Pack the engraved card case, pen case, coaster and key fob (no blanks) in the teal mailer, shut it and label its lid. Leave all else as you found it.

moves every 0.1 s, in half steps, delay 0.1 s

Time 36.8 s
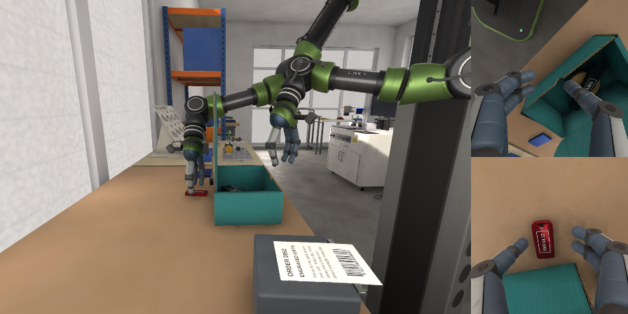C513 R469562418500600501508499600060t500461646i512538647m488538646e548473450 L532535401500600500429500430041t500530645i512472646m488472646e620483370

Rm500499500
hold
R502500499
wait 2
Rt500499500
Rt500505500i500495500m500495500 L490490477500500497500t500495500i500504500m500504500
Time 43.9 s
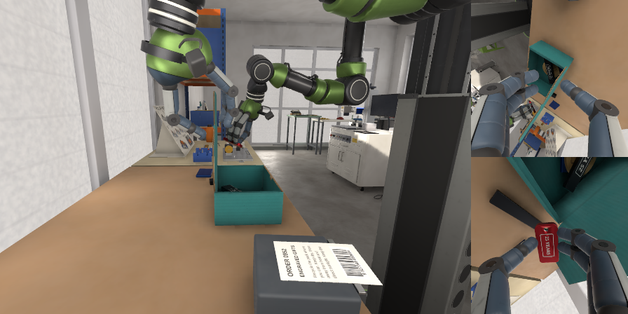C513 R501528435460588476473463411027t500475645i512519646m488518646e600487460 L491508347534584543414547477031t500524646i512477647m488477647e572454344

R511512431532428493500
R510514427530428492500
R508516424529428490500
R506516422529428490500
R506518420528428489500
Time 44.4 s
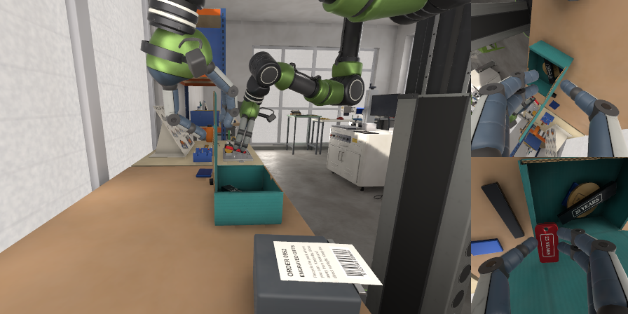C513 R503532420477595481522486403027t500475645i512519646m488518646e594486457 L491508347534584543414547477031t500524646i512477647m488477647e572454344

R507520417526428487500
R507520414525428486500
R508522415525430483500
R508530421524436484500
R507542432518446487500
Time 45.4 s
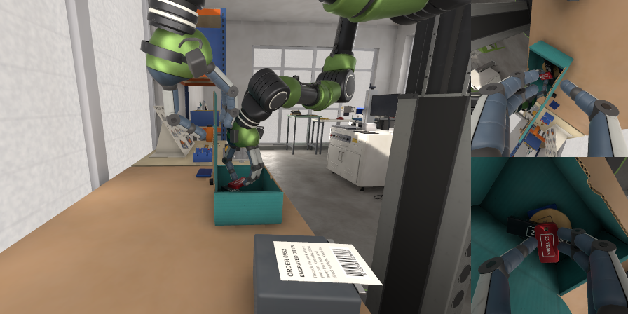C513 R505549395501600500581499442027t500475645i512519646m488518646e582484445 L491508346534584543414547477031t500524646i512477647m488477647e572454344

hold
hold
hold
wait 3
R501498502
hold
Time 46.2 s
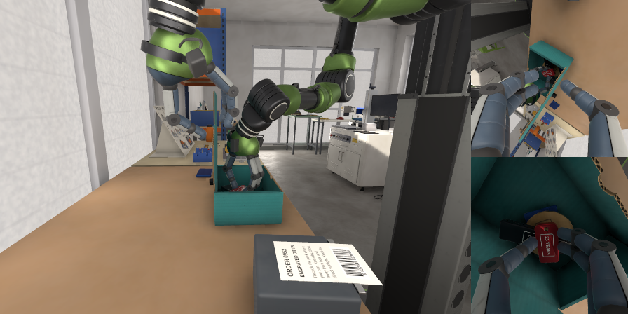C513 R505553395501600499581499442027t500475645i512519646m488519646e582484444 L491508347534584543414547477031t500524646i512477647m488477647e572454344

hold
R501500502t500505499i500496499m500496499
Rt500501500i500499500m500499500
Rt500499500i500502500m500502500
R501496502t500497500i500503500m500503500
R503476500t500496500i500504500m500504500
R503454500i500504500m500504500
R503428500t500499500i500506500m500506500
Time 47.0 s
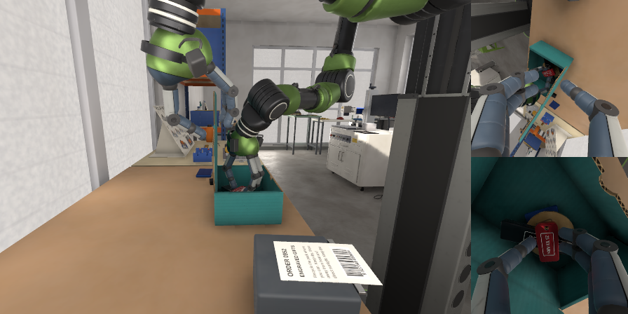C513 R505551395501600499581499442034t500471645i512522647m488522647e582484445 L491508347534584543414547477031t500524646i512477647m488477647e572454344

R503418500t500501500m500505500
R501436502
R501464502
Rm500501500
hold
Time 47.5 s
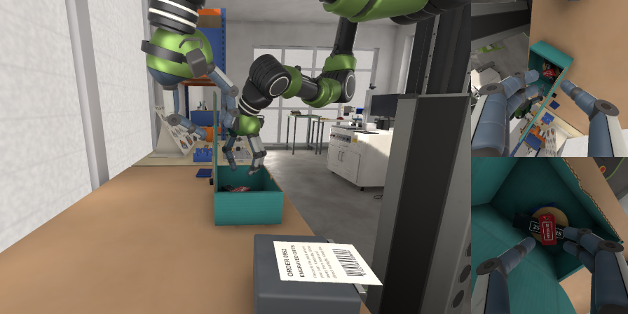C513 R505539396501600499581499442039t500471645i512528647m488527647e583484445 L491508347534584543414547477031t500524646i512477647m488477647e572454344

hold
R498462528490500498500t500504500i500496500m500496500 L497494527500500503500
R496426559479500497500t500503499i500498499m500497499 L491492550498500504500
R495398585472498495500t500503500i500497500m500497500 L496496571498500501500
R497392593471494494500t500503500i500498500m500498500 L501500571500500497500
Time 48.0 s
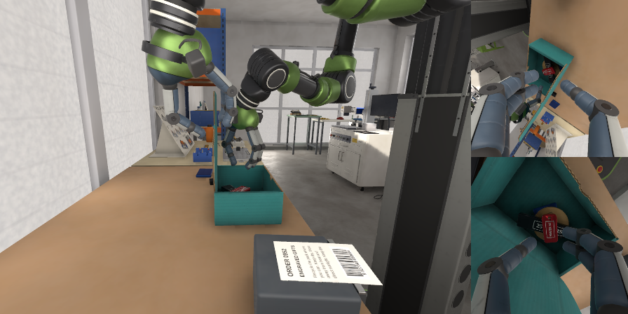C513 R505532401502600492581494442034t500474645i512525646m488525646e586486450 L490507351533584543414545477031t500524646i512477647m488477647e572455347

R493392594472486493500t500506498i500495499m500495499 L505502551
R487396594472478493500t500501500i500499500m500499500
R473400590474468491500
R458408588474458491500i500501501
R435426584472448490500
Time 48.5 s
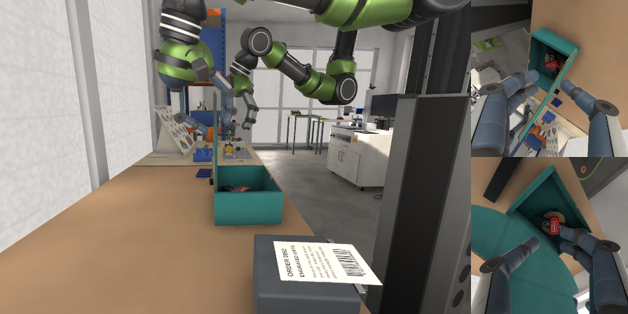C513 R501510420510596472588478457030t500476645i512523646m488523646e585486455 L490507359534583543415547477031t500524646i512477647m488477647e572455349

R421452580471444488500
R416496574472446480500
R425530563476452473500
R451536541483468478500
hold
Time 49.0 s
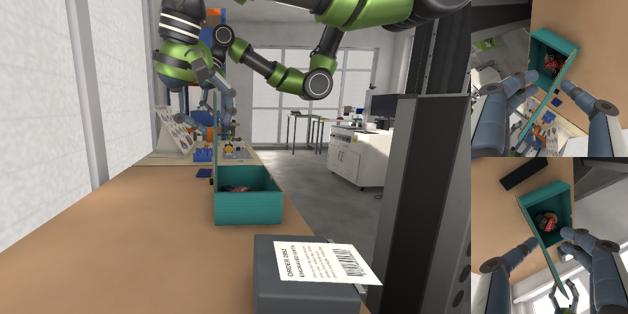C513 R486506435536586462592461497030t500476645i512524647m488523646e563480458 L490508359534583543415547477031t500524646i512477647m488477647e572455349

R497506505
hold
hold
hold
hold
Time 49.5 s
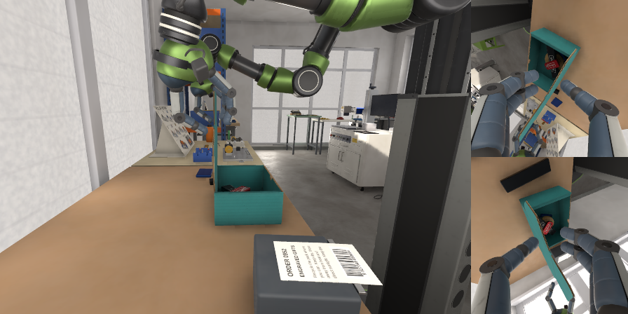C513 R484507437540583462591458502030t500476645i512524647m488523646e561479459 L490507359534583543415547477031t500524646i512477647m488477647e572455349

hold
R502500496 L500500500
hold
hold
hold
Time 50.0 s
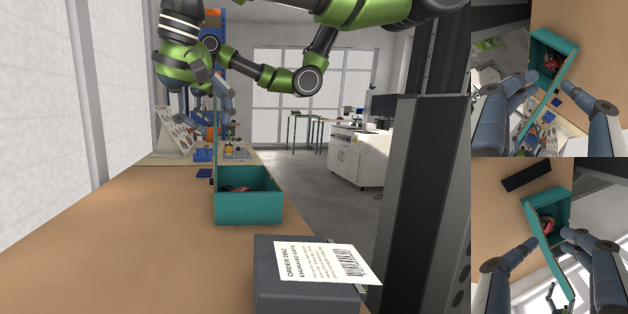C513 R484508437539583462591458502030t500476645i512524647m488523646e561479459 L489508359534583543415547477031t500524646i512477647m488477647e572455350

hold
R503528497 L500528497t500499500
R505556496502502499500t500503499i500497499m500498499 L500556494500502500500t500496499i500503500m500503500
R506570495t500501500i500498500m500498500 L502570496t500498500i500502500m500502500
R505562496t500503499i500497499 L503562497t500496499i500503499m500503499
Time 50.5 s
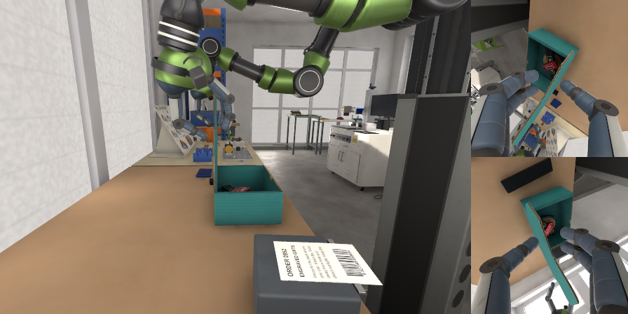C513 R484513436540583462590457501029t500477645i512522646m488523646e563480459 L489513359535583543415547478028t500523645i512478647m488478647e571454349

R504540499t500506498i500495498m500495499 L504540499t500501500i500501500m500501500
R503520500t500499500i500501500m500501500 L504518499500500503500t500501500m500500501
Rt500502500i500498500m500498500 L504504499i500499501m500499501
Rt500497502i500502501m500502501
Ri500501501
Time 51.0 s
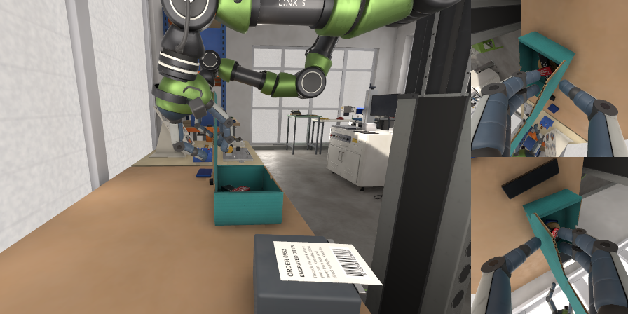C513 R484520436540583462590457501024t500479644i512520646m488520646e564481458 L489520359535584543414547478027t500522645i512478647m488478647e571454349

hold
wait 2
R504496499 L506498498
hold
hold
R504496499
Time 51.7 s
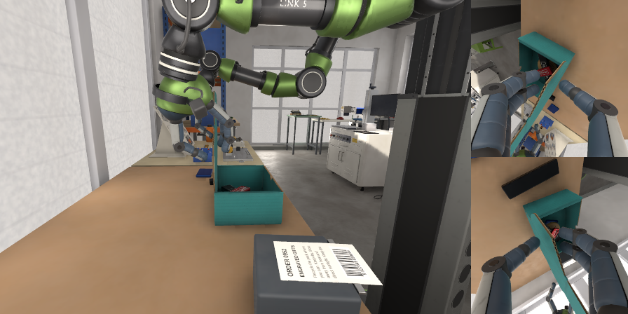C513 R485520436540583462590457501027t500478646i512521647m488521647e564481458 L489520358534584543414546478027t500522645i512478647m488478647e571454349

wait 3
Rt500505500i500495500m500495500 Lt500496500i500506499m500506499
hold
Rt500505500i500495500m500495500 Lt500496501i500506500m500506500
Rt500505500i500495500m500495500 Lt500496500i500505500m500505500
Rt500505500i500495500m500495500 Lt500495500i500504500m500504500
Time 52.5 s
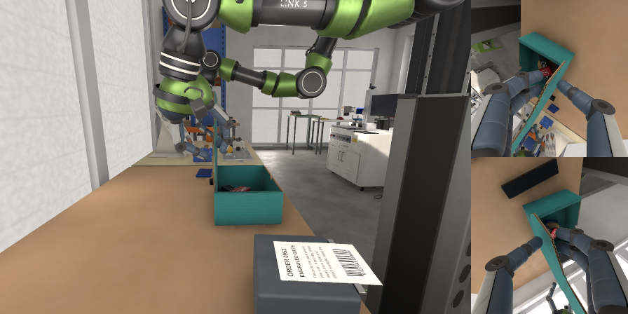C513 R485520436540583462590457501017t500483646i512517647m488517647e564481458 L489520358534584543414546478018t500519646i512484647m488484647e571454349

Rt500505500i500495500m500495500 Lt500494500i500505500m500505500
Rt500505500i500495500m500495500 Lt500495500i500505500m500505500
Rt500505500i500495500m500495500 Lt500495500i500505500m500505500
Rt500501500i500495500m500495500 Lt500495500i500505500m500500499
Ri500494500m500499500 Lt500499500i500505500m500499499
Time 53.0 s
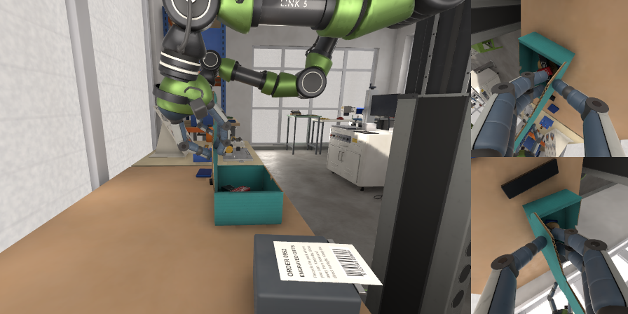C513 R485520436540583462590457501004t500489646i512510647m488511647e564481458 L489520358534584543414546478006t500512646i512490647m488488647e571454349

Rt500503499i500499499m500498499 Li500505500
Rt500507497i500498498m500496498 Lt500496498i500501499m500506499
Rt500510496i500496497m500493497 Lt500493497i500502498m500509498
Rt500510496 Lt500490496i500504497m500510497
R507498499498508501500m500492497 L508496501501492502500
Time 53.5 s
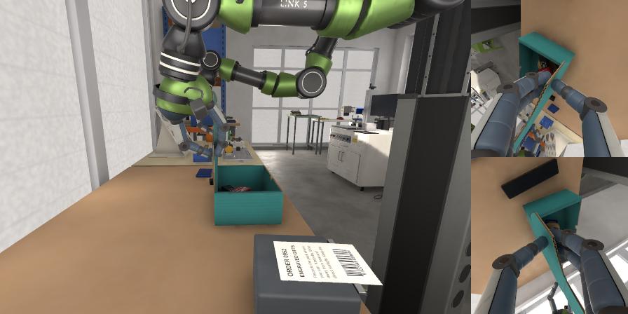C513 R485520436540583462590457501000t500491645i512506646m488510647e564481458 L489520358534584543414546478002t500510645i512494646m488488647e571454349

R516498500498522504500t500508497 L517496501502480506500
R526498499497536505500i500495498 L525498502504468507500
R531496499495544507500 L531496502505462509500
R531498496495546507500 L531496505506460510500
R529498493497548505500 L529496509505460512500
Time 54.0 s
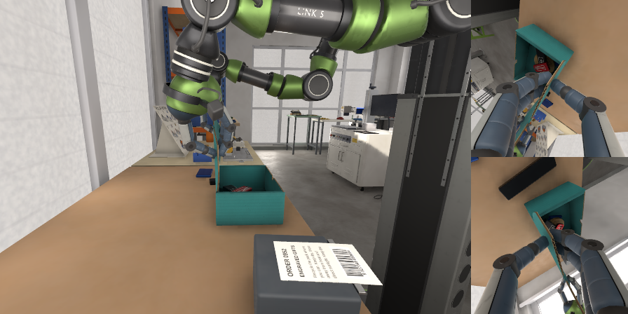C513 R488520436528584453590460483000t500491645i512505645m488510647e575484459 L492520359522584550417543464000t500509645i512495645m488489647e582465349

R527498492497548505500i500497499 L528498513504460510500
R526498487497548505500 L526498514504458510500
R526500485498548507500 L524498519504458510500
R527500482498548507500 L523498520502458511500
R525500480498548507500 L523498523501460510500
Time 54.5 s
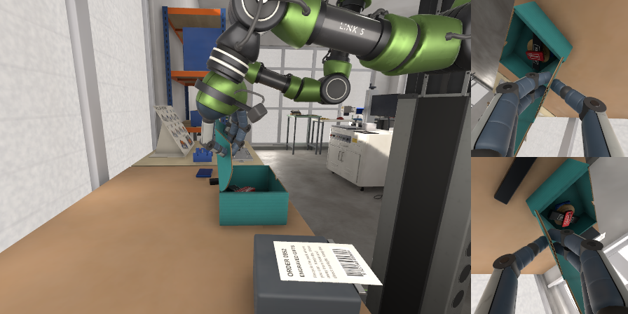C513 R492520435507584446581464454000t500491645i512505645m488509647e589486459 L497520361500584555428538441000t500509645i512495645m488491646e597475352

R524498479498546507500 L521500524499460511500
R523500477501546507500 L518500524498458510500m500504498
R520500477501546507500 L517500525498456507500
R520500477501548507500 L515500526498454507500i500506498m500503499
R519500476499548508500 L515502526499454508500
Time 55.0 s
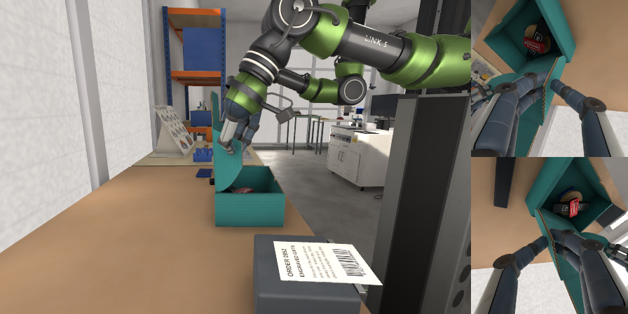C513 R496520431484584448562467429000t500491645i512506646m488508647e601486459 L501520365478584550448533421000t500509645i512493646m488492646e609481356

R521502476499546511500 L517502528498456513500
R524506476499544517500 L518506527499456517500i500508497
R526508478499542520500 L521508527499458520500
R528512478497540524500 L525512526500460524500
R530516479495536528500 L527514524500464530500
